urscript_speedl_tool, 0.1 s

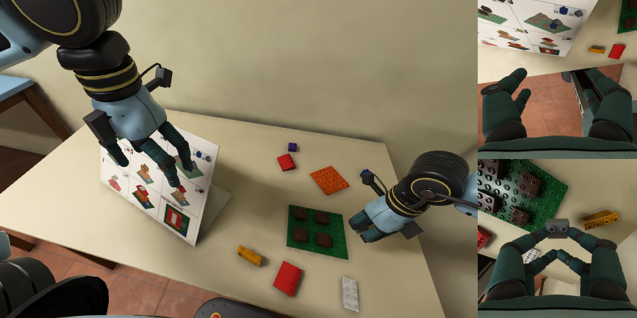R 313 473 182, 0 100 0, 96 0 27, 25, tips 19 -20 130, 19 21 131, -19 5 126, -19 -5 126. L -143 251 214, 0 100 0, 92 0 -40, 89, tips 19 53 131, 19 -52 131, -19 -52 131, -19 52 131. Base. Head 14 49. Camera 562, 0 75 66, 100 0 0

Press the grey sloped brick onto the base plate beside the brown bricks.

speedl(in_tool([0.041, -0.022, 0.018, -0.07, -0.04, -1.21]), a=5) # right
rq_move(233) # right
set_thumb([0.000, 0.000, 0.000]) # right
set_index([0.000, 0.000, 0.000]) # right
set_middle([0.000, 0.000, 0.000]) # right
set_ring([0.000, 0.000, 0.000]) # right
speedl(in_tool([0.000, 0.000, 0.000, 0.00, 0.00, 0.00]), a=5) # left
rq_move(52) # left
set_thumb([0.000, 0.000, 0.000]) # left
set_index([0.000, 0.000, 0.000]) # left
set_middle([0.000, 0.000, 0.000]) # left
set_ring([0.000, 0.000, 0.000]) # left
set_base([0.000, 0.000, 0.00])
set_head([0.00, 0.00])
